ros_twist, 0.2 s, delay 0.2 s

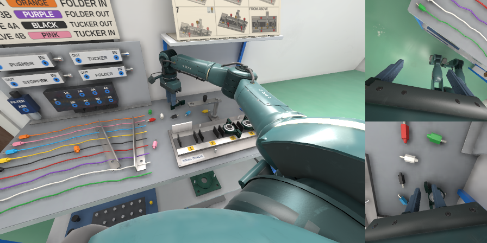R 595 -332 51, 0 0 -100, 100 7 0, 29. L 316 325 188, 0 0 -100, 0 -100 0, 110. Base. Head -35 41. Camera 98 -49 412, 61 -44 -66, -58 -81 0

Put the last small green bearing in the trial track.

right_twist: {linear: {x: 0.001, y: -0.003, z: -0.020}, angular: {x: 0.00, y: 0.00, z: 0.00}}
right_gripper: {position: 0.026}
left_twist: {linear: {x: 0.000, y: 0.000, z: 0.000}, angular: {x: 0.00, y: 0.00, z: 0.00}}
left_gripper: {position: 0.110}
cmd_vel: {linear: {x: 0.000, y: 0.000}, angular: {z: 0.00}}
head: {pan: 0.00, tilt: 0.00}
